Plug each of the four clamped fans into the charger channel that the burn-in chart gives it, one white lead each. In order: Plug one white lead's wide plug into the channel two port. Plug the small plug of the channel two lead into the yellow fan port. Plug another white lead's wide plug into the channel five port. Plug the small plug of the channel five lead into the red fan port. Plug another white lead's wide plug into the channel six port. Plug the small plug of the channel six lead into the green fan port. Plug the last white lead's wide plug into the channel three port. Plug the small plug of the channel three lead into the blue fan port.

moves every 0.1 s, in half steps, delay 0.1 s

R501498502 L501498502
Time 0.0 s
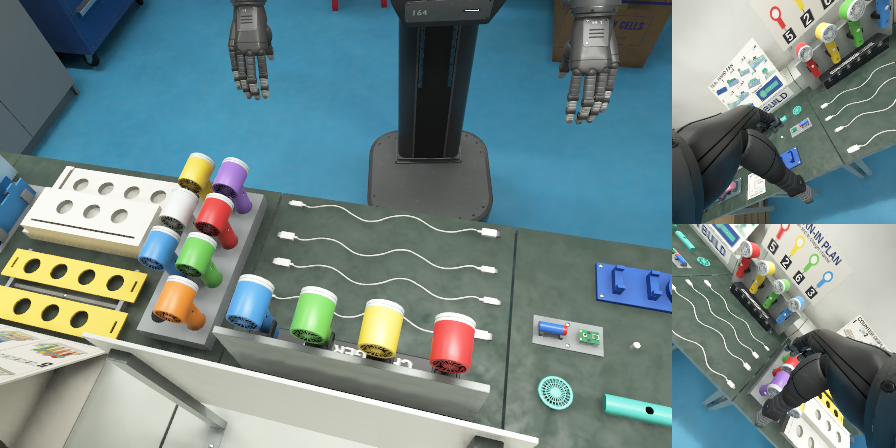C557 R451645424500600500493500400081t513490603i518589604m503590605r489590602l476588586e421624512 L574644397500600500507500600080t513510603i518411604m503410605r489410602l476412586e636604467

Lm500501500
Li498500500m500516499r500509501l500502501
L502500503i497500500m500537488r500536496l502520506
Li496500500m501548468r502554473l505545497
R502498503 Li497500500m502537463r502546457l506553474
Li498500500m502518472r502522461l504535460
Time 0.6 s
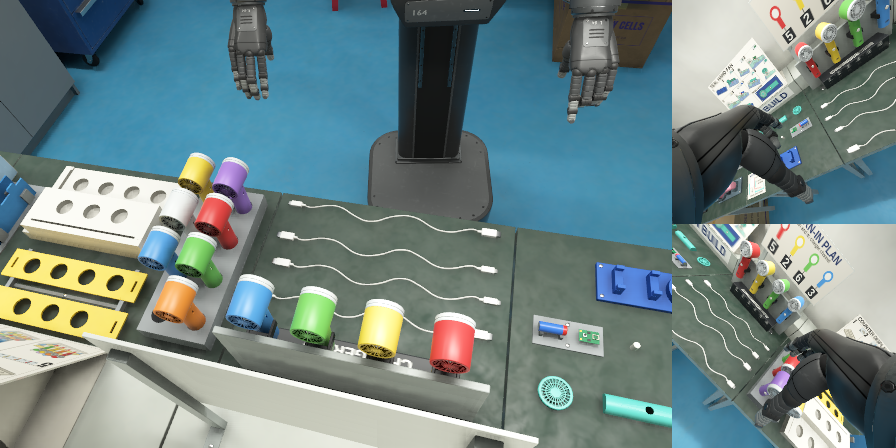C557 R451645424500600500493500400081t513490603i518589604m503590605r489590602l476588586e421624512 L574644397500600500507500600065t513510603i514411604m504454586r490456589l479444590e636604467

Lr501504479
Lm500502494l500499486
Lm500500496r500500498l500499496
Rm500499500 Lr500500496l500500498
Ri498500500m500484499r500491501l500498501 Lm500499498
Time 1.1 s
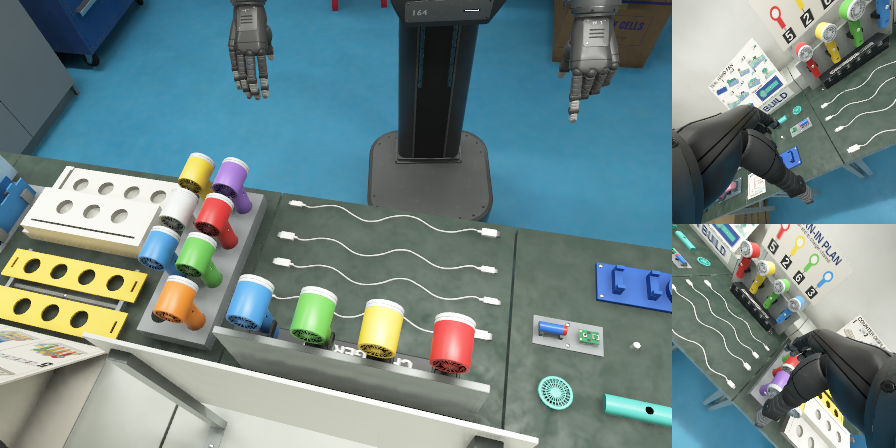C557 R451645424500600500493500400081t513490603i518589604m503590605r489590602l476588586e421624512 L574644397500600500507500600060t513511603i513411604m505464564r492467558l482467552e636604467

Ri496500500m500463488r500464495l502480506 Lr500500498
Ri496500500m501452468r502446473l505455497
Ri497500500m502463463r502455456l506448474
Rm502482472l504465460
hold
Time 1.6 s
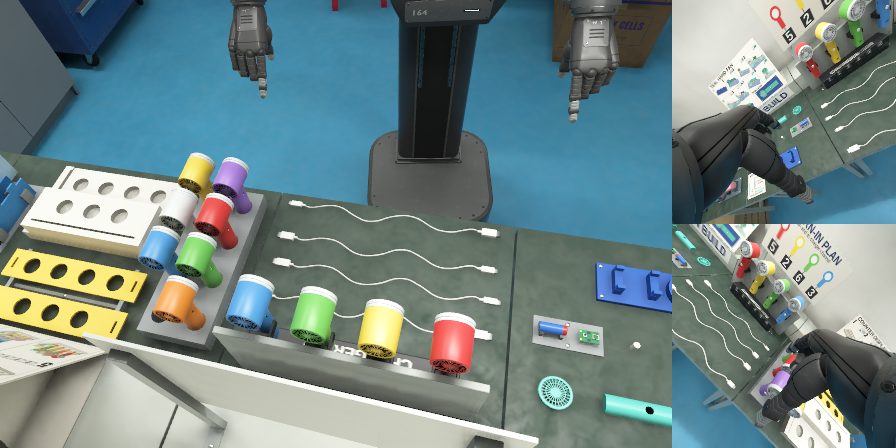C557 R451645424500600500493500400061t513490603i513589604m505539573r491534570l481537575e421624512 L574644397500600500507500600061t513511603i513411604m505463562r492467556l482467550e636604467

Rm500498494l500499486
Rm500500496r500500498l501500498
Rr500500498l501500498 B504499498
Rm500501498 B513497492
Rr500500498 B526493484
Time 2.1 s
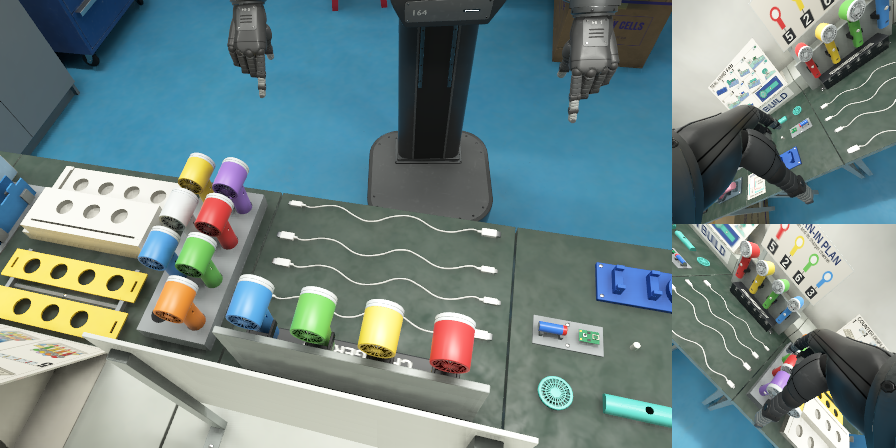C557 R451645424500600500492500400061t513489603i513589604m505536563r491533558l483532552e420624512 L574644396500600500508500600061t513511603i513411604m505463562r492467556l482467550e636604466

Rl500500499 B538490477
B547487472
Rr500500499 B551486469
B551485468
B548486470
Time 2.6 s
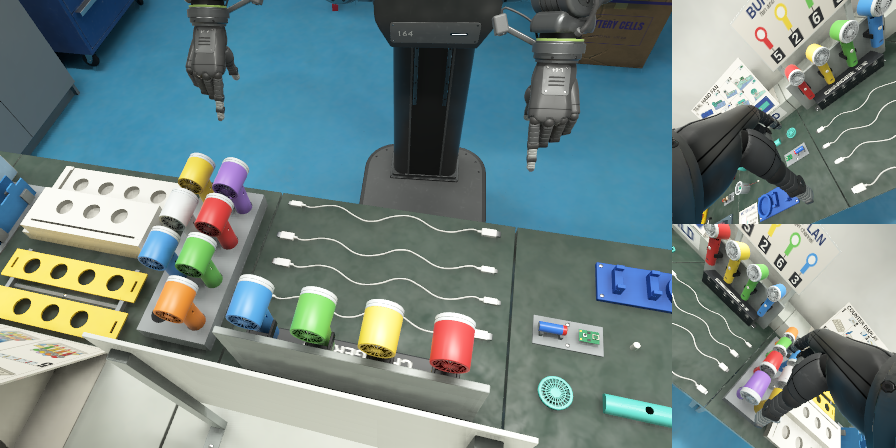C557 R433645411500600500483500401061t513489603i513589604m505537562r491533556l482532550e412624503 L552645372500600501517499599061t513511603i513411604m505463562r492467556l482467550e623604440

Rr500501499 B541488475
B531492481
B518496489
hold
hold
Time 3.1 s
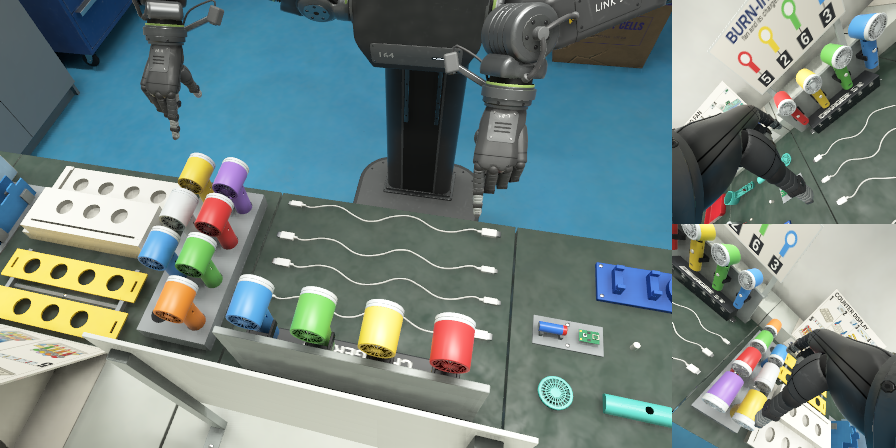C557 R418646403500600500476500403061t513489603i513589604m505537562r492534555l482532550e403624496 L534645356501600501524499597061t513511603i513411604m505463562r492467556l482467550e608604416

hold
hold
hold
hold
hold
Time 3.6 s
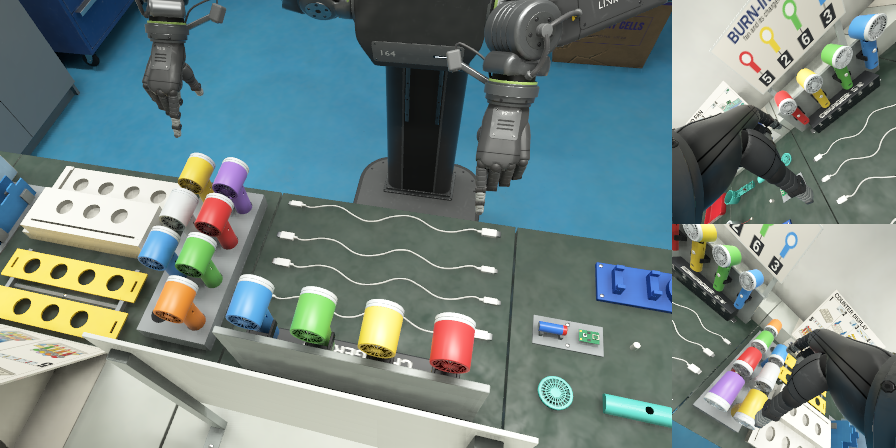C557 R419645404500600500476500403061t513489603i513589604m505537562r492534555l482532550e403624496 L535645357500600500524499597061t513511603i513411604m505463562r492467556l482467550e608604416

hold
hold
hold
hold
R521514474503500510500t500505501i500496501e507482470 L503524490498500494500t500495501i500505501
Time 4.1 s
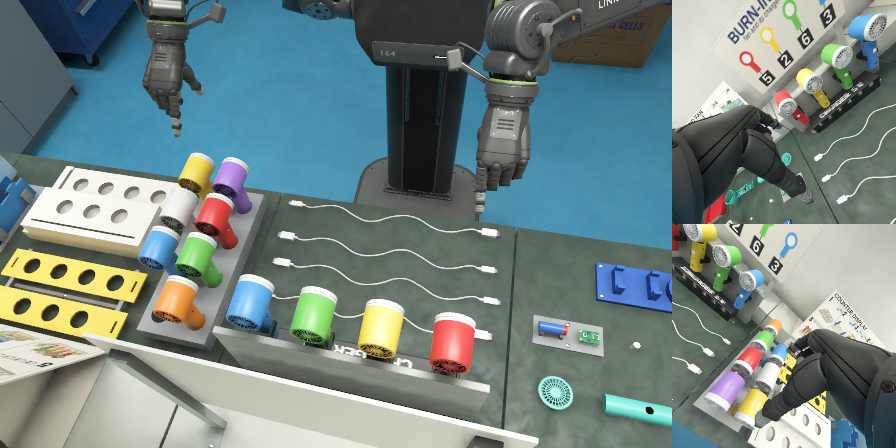C557 R419645404500600500476500403061t513489603i513589604m505537562r492534555l482532550e403624496 L535644357500600500524500597061t513511603i513411604m505463562r492467556l482467550e608604416

R541528449505500524500t500509500i499491499e520458437 L504550482496500485500t500491500i500510499
R561544418509500536500t500511496i500488495e539432403 L506578468495500476500t500489496i500511496
R572554400510500543500t500513490i500487488e558420378 L506594458494500472500t500487490i500512489
R579560392509500546500t500512487i500489488e578422361 L508602454493500470500t500488487i500510488
R579564392508500547500t500510491i500493493e590436354 L506606455491502469500t500487497i500508499m500500499r500500499l500500499
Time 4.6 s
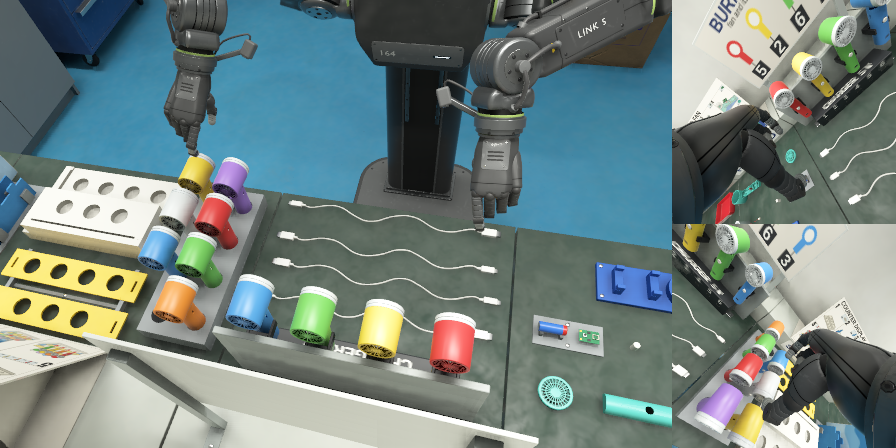C557 R427652391481598506476501403038t513504598i513573597m505537562r492534555l482532550e408615483 L536657351513599498523499597038t513496598i513427598m505463562r492467556l482467550e604606413

R566578402507500542500t500508499i501493499m500500499r500500499l500501499e588464358 L506606458491502469500t499500499i499499499m500501500r500499500
R549594413507500535500t500499500i500500499m500499500r500499500l500501500e581492368 L506606458490502467500t500499497i500500498
R530612424505500529500t500503498i500501500r500499500e566518382 L505606456490500467500t500491497i501511494m500500499r500500499e445554451
R518622434504498525500t501513494i501491497m500500499r500500499l500500499e556536392 L503608458491500469500t502477494i504523491m500500497r500500497l501500498
R510628440503498523500t500499498i500499499m500501500r500501500l500499500 L505608456490500470500t500503499i500499499m500499500r500501500l501500501
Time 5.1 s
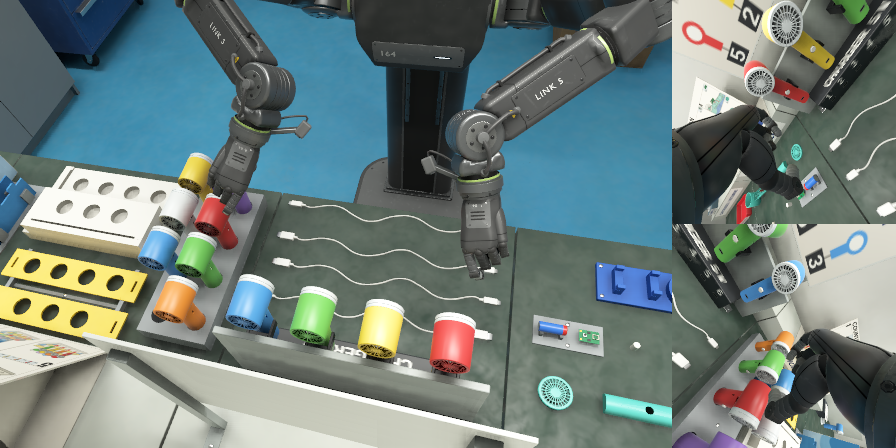C557 R437670373456589512475501403027t513512592i513568592m505536562r492533555l482533550e424608456 L538678342535593492524499597023t513486593i513436592m505464562r492466555l482467549e593612405

R506630442503498520500t500498499e539578405 L505608456490502470500t500506498i499493500r500500501
R505630444503500520500m500500501r500500501l500500501e539590410 L504602459490502470500t499514499i497486502m500500502
R504626446502500519500e544592416 L504594462491502472500i499494500e440572468
R505614451502500519500 L502584466492500476500e451576472
R505600456502498516500e541586439 L503576470493500478500t500501500e459574479
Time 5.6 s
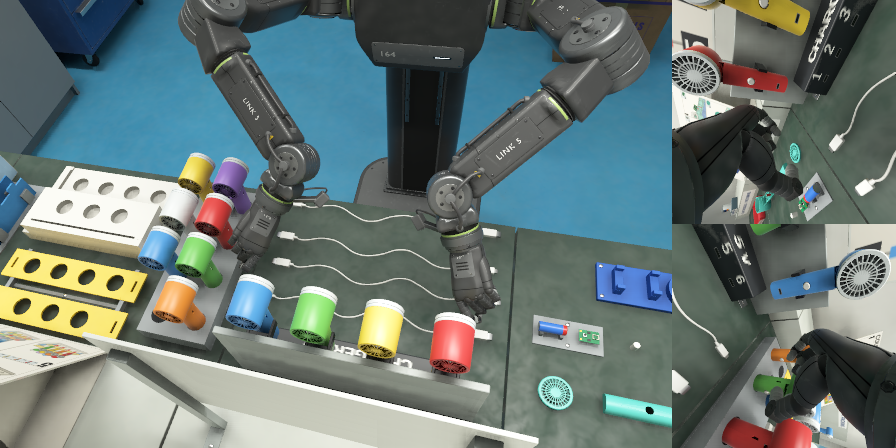C557 R437695360444582515475501403026t513512590i513566591m505537562r492534556l482533550e433621437 L539699333553584487525500597029t513490591i513432591m505463562r492466556l482467550e581624397

R505584464501498514500e531584454 L505564476494500482500
R504568472500498510500e523576465 L503552480495502484500
R502544483 L503532488
R500522493500500503500
hold
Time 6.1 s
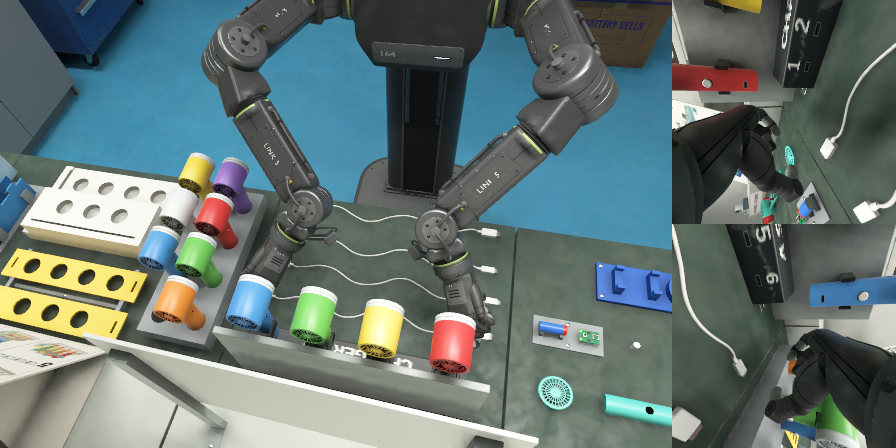C557 R438710354438577516475501403027t513512590i513566591m505537563r492534556l482533550e439636428 L540710328562577484525500597030t513490591i513432591m505463562r492466556l482467550e573636394

hold
L500498503
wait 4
R501496504 L502496503
hold
hold
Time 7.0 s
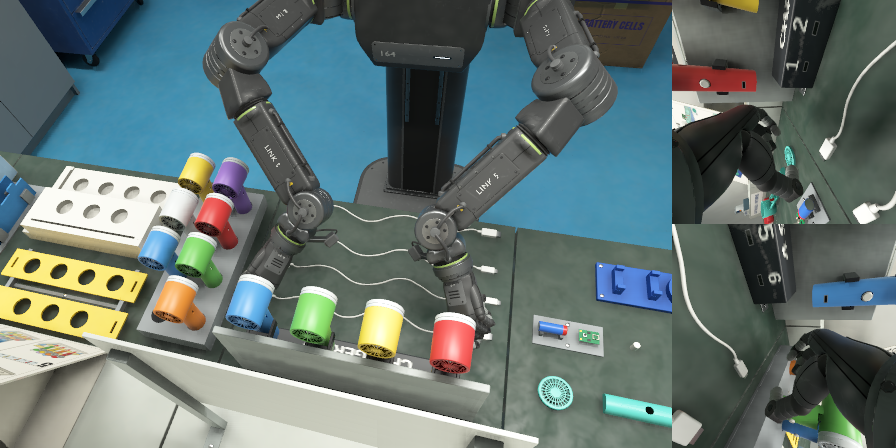C557 R438711354438577516475500403027t513512590i513566591m505537563r492534556l482533550e439637427 L540710328562576484525500597030t513490591i513432591m505463562r492466556l482467550e573636394

hold
hold
R500504503 L500504503
R500516503e503522498 L500516503e494522499
R500534503e503540498 L500534503e497540500
R501546502e503554498 L501548502e497554500
